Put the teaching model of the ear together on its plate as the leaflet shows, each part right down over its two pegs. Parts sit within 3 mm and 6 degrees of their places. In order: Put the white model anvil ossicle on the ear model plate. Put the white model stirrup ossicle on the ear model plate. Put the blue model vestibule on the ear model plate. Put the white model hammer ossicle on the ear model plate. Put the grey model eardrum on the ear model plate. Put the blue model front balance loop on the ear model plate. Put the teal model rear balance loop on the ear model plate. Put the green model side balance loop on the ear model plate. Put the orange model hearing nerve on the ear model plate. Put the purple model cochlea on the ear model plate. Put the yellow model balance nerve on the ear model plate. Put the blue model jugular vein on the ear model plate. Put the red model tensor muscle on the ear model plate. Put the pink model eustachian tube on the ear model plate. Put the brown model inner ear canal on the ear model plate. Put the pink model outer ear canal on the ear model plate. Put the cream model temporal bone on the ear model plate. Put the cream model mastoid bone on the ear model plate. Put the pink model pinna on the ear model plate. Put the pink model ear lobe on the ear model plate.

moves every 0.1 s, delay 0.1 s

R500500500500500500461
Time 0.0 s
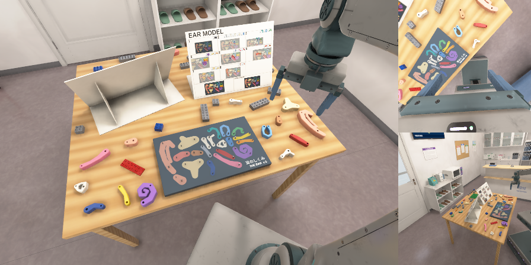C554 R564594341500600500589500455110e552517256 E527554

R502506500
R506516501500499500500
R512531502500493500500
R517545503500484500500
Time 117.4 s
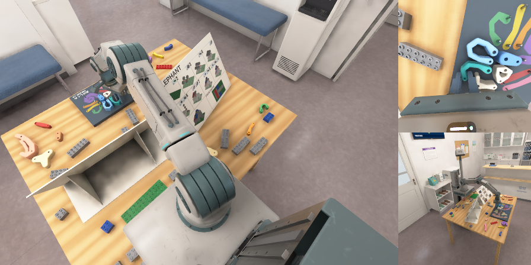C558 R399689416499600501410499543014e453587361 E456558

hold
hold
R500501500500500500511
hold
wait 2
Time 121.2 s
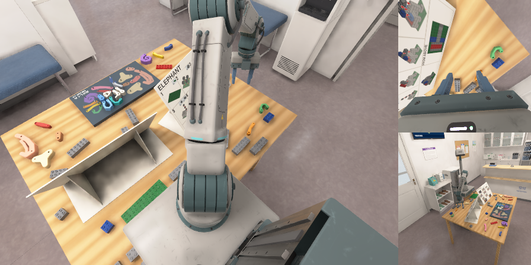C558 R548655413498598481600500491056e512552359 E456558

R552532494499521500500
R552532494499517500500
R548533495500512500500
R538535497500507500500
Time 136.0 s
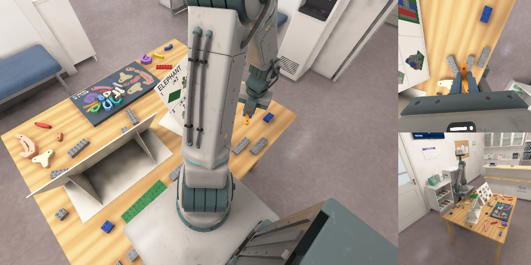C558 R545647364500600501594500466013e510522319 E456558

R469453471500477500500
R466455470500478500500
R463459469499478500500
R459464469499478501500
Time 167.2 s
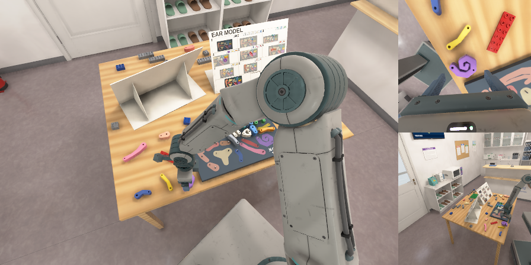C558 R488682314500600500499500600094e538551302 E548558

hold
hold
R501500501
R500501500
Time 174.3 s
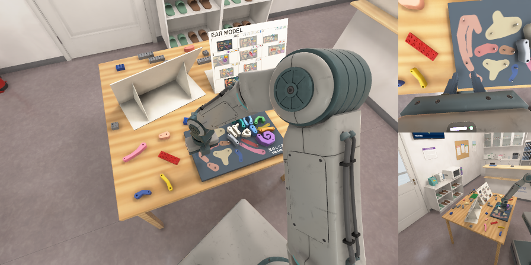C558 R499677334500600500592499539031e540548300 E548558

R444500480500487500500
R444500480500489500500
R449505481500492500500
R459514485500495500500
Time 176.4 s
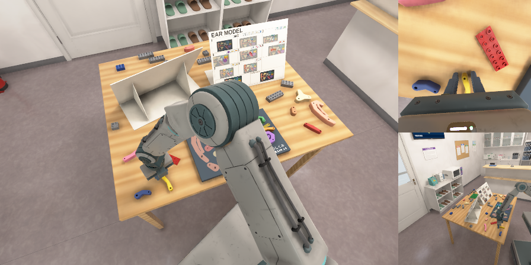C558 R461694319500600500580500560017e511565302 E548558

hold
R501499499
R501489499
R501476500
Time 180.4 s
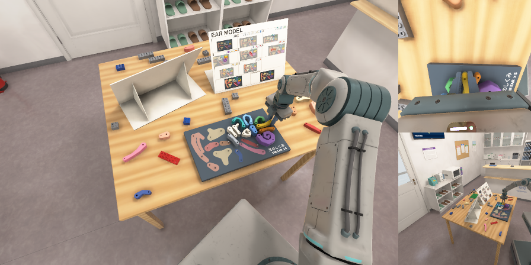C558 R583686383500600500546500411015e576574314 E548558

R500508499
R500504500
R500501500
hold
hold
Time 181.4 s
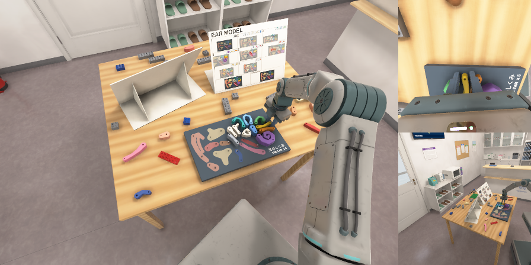C558 R583689383500600500546500411025e576576314 E548558

R500484500
R494475496500499500500
R484472490500498500500
R469477482500494500507
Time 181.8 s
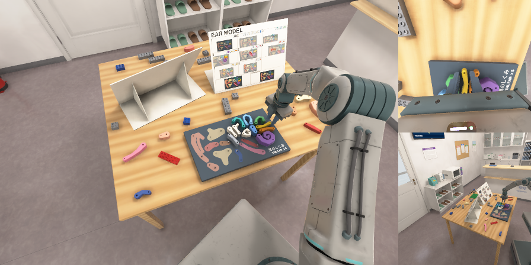C558 R581681382500600500547500412025e575571313 E548558

R455488474500487500500
R447496469500479500500
R444499467499472500500
R444500467499467500500
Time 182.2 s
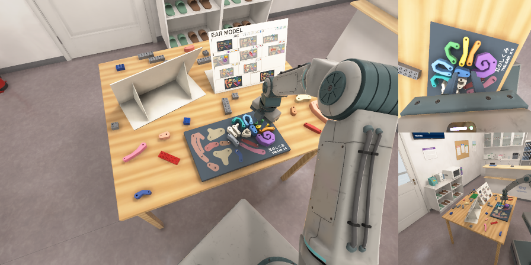C558 R562677370500600501567500425032e568558307 E548558

R444500467499463500500e485485491
R444500467499462501500
R445500467500462501500
R444500468500462500500
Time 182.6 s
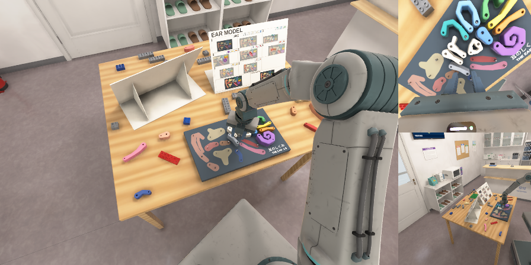C558 R538677356500600500596500471032e560551303 E548558

R444500467499462500500
R444499467499462500500
R444500467500462500500
R444500467500462500500
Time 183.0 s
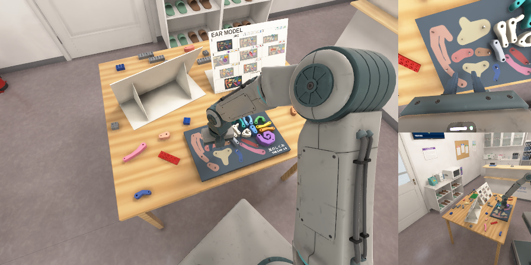C558 R513677341500600500596500529032e550548301 E548558

R444500468499462501500
R445500468499462501500
R445500467500462500500
R444500467500462500500e474509502
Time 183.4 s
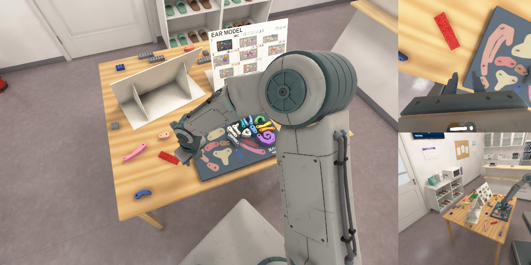C558 R489677326500600500564500577032e538549300 E548558

R444500468500463500500
R445500468499467500500
R444500467500472500500
R448504470500479500500
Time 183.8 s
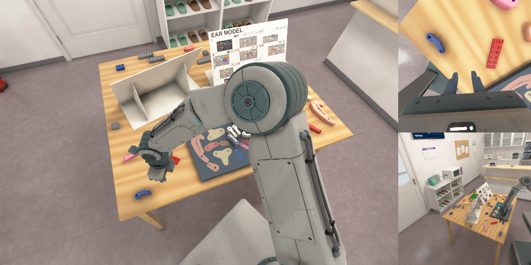C558 R465677312501600500517500599032e526553300 E548558

R456511474500487500500
R469516481500493501500
R484518490
R495515497
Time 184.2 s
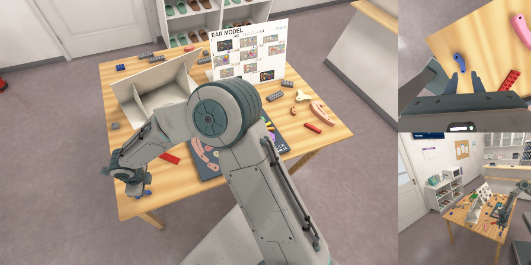C558 R449682301500600500498500600032e512560299 E548558

R499507500
hold
hold
hold
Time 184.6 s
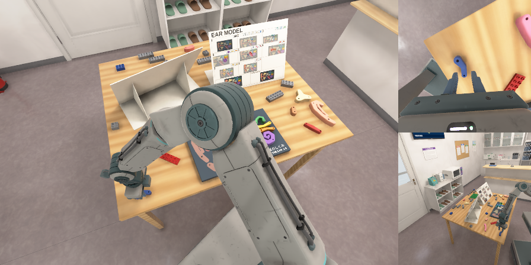C558 R448685301500600500499500600032e509563299 E548558

R500510499
R499519497500501500500
R499521498
R500516499500500500476
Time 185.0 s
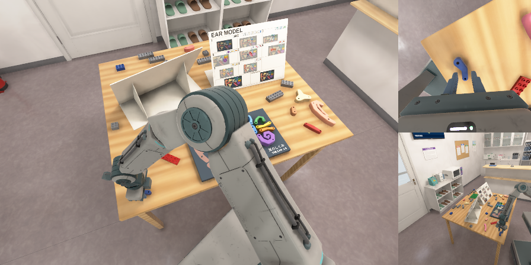C558 R447690300500600500500500600032e507565299 E548558

R501509500
hold
hold
R500499500
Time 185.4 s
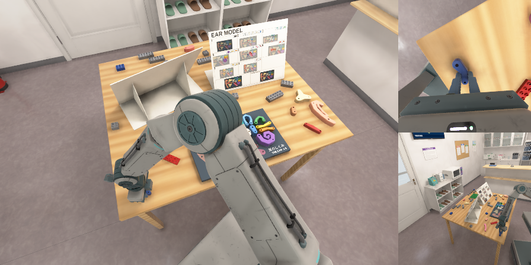C558 R447693300500600500499500600016e505568300 E548558

R500488500
R501475500
R505466501500502500500
R511464504500504500500e523477497
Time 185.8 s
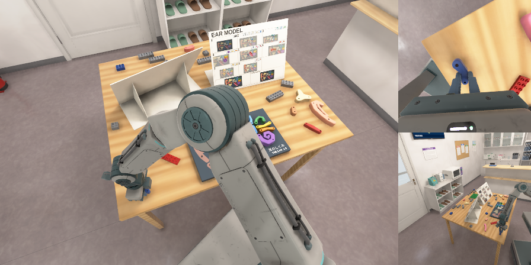C558 R448686300500600500500500600016e507564299 E548558

R527470511500510500500e530475498
R545480517499518500500
R554490520499525500500
R557497521500529499500
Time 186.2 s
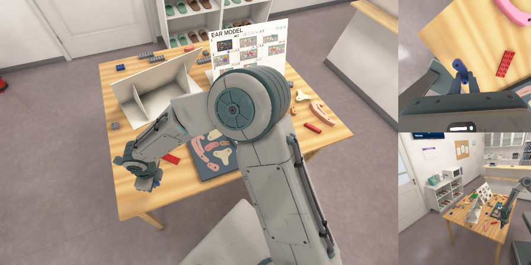C558 R462675306500600500520500598016e520553298 E548558

R557500521500531499500
R557500521500531500500
R557500521500531500500
R557500521500531499500
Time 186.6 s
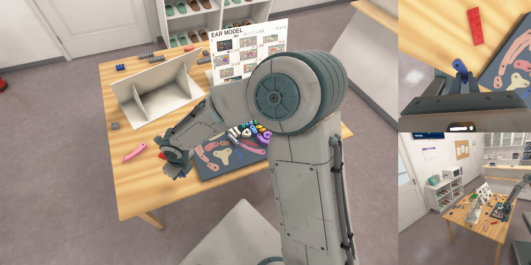C558 R486675316500600500561500579016e533546296 E548558

R557500521500531499500
R557499521500531500500
R557499520500532500500
R556500521500531499500
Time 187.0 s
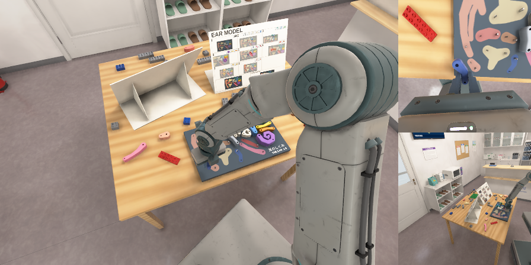C558 R511675325500600500591500542016e545542295 E548558

R556500521500528499500
R555501521501524500500
R549504518501517500500
R539508514500509500500e525509506
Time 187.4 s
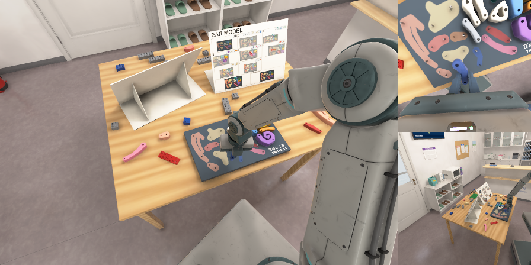C558 R535675335500600500600500503016e556542295 E548558

R525512509500504499500
R513513505
R504508502
hold
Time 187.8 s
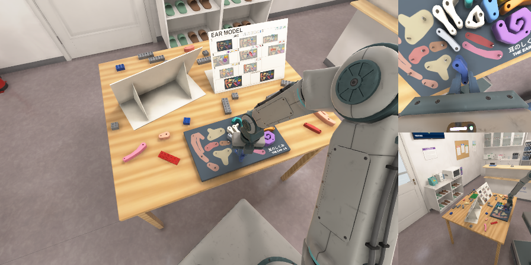C558 R544680339501600500600499498016e563546298 E548558

hold
hold
R500502500500499501500
R500504500
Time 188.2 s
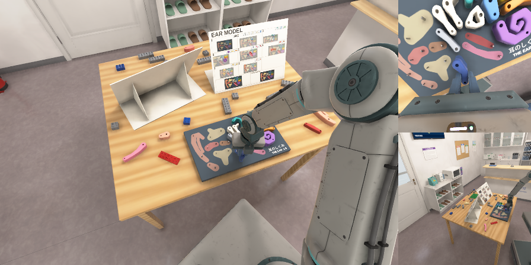C558 R544680339501600500600499498016e563546298 E548558

R500509500500499500500
R500512500
R500512500
R501510500
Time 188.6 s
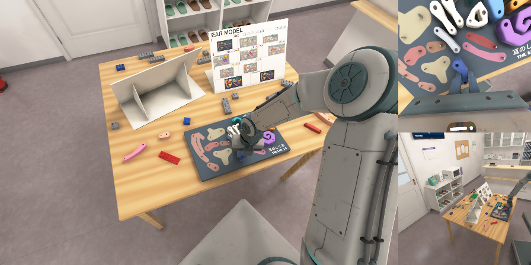C558 R545685339500600500600500499016e563548300 E548558

R500509500
R500508500
hold
hold
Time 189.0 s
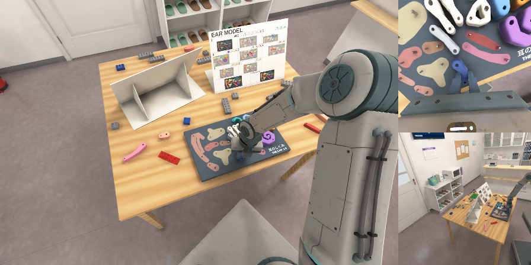C558 R544688339500600500600500499016e562551303 E548558

hold
R500500500500500500510
hold
hold
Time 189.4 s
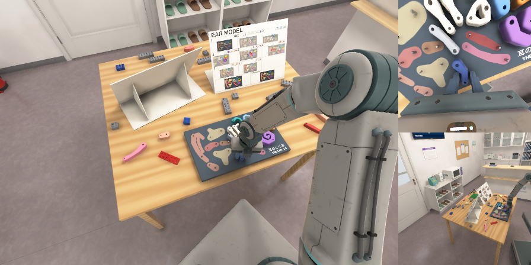C558 R544688339500600500600500499026e562551303 E548558

hold
R500494500
R500484500
R506476502500501500500
R516474507500503500500
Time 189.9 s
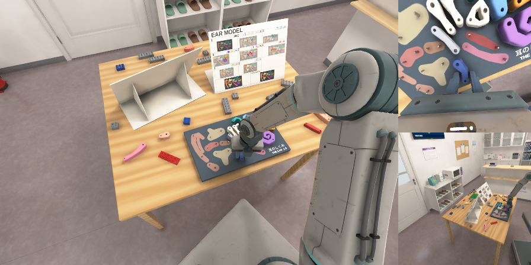C558 R544685339500600500600500499026e563549301 E548558

R531480514500512500509
R545490520500524500500
R552497523500533500500
R552500523500538500500
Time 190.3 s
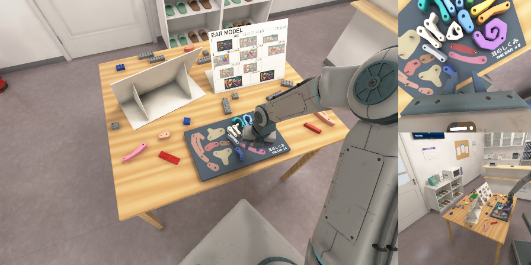C558 R557677345500600500598500480035e570546297 E548558

R549500522500541500500
R548500522500542500500
R549500521500542500500
R549500521500541499500e514516508
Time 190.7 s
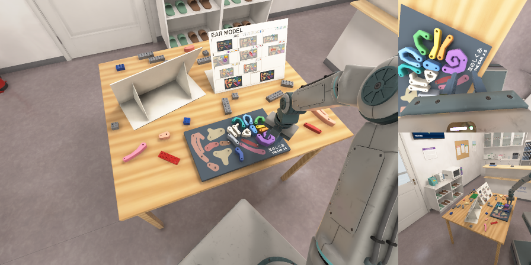C558 R578677355500600500570500428035e577551299 E548558

R548500521500541499500
R549501522501541499500
R548500522501541499500
R548500522500542500500
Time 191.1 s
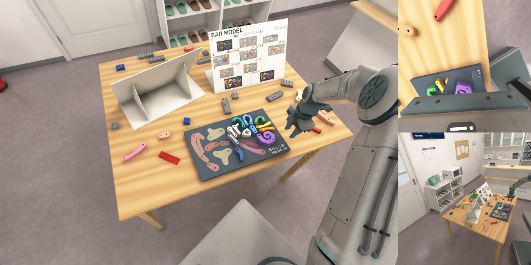C558 R600677365500600500514500401035e583558303 E548558

R549500522500541500500
R551501523501539499500
R548506521501532499500
R541514518500521500500
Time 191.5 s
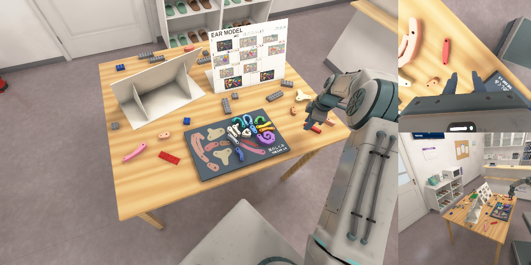C558 R621677375500600499454499411035e588572308 E548558

R529519513500511500500
R515519507501504499500
R505513503501501499500
hold
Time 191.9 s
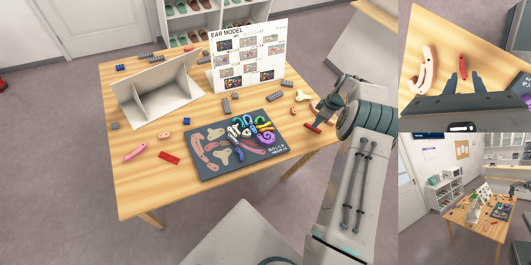C558 R634684380499600499436499423035e594589311 E548558

hold
R500499500
hold
R500505500
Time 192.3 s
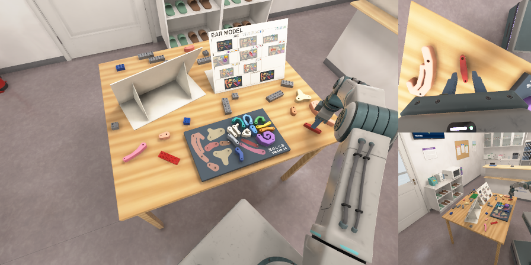C558 R634686381500600500436500423035e594590312 E548558

R501515500
R501521501500501500500
R501520501
R500513500500500500474
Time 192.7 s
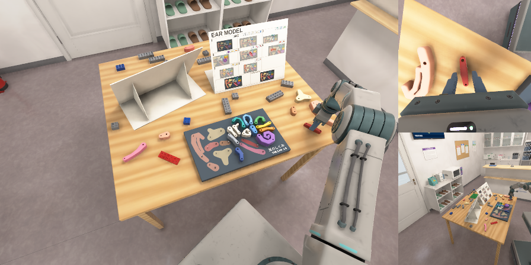C558 R634691381500600500436500423035e595594312 E548558

hold
hold
hold
R500495500
R500482500
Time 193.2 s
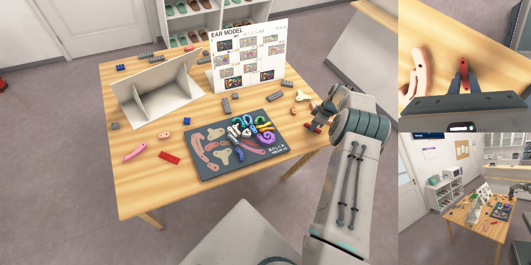C558 R634694381500600500436500423019e595597313 E548558

R498469499
R493461498
R480465494500499500500
R460475489500497500500
